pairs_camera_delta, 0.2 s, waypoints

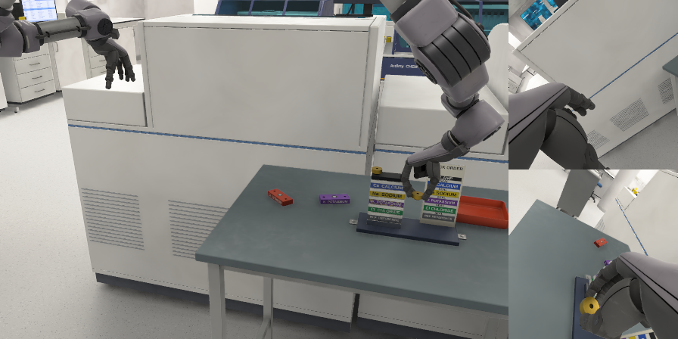R 399 57 1097, 0 93 37, -75 -25 62, 20, tips 15 29 125, 22 64 126, 5 63 125, -12 43 56, -28 40 51. L -404 -265 1352, 1 92 38, -28 37 -89, 96, tips 15 12 123, 26 -105 124, 5 -106 125, -16 -106 122, -40 -102 103. Base. Camera 628, -1 -92 -38

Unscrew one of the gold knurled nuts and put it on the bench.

R: position x=+3 y=+46 z=-8 rotation rx=+0.5 ry=+21.8 rz=+8.7 grip=-15 thumb thumb_x=+2 thumb_y=+12 thumb_z=-3 index index_x=-1 index_y=-8 index_z=-3 middle middle_x=+0 middle_y=-4 middle_z=-2 ring ring_x=+0 ring_y=+0 ring_z=+0 little little_x=+0 little_y=+0 little_z=+0 | L: position x=+0 y=+0 z=+0 rotation rx=+0.1 ry=-0.1 rz=+0.1 | base forward=+0 left=+0 turn_left=+0.0
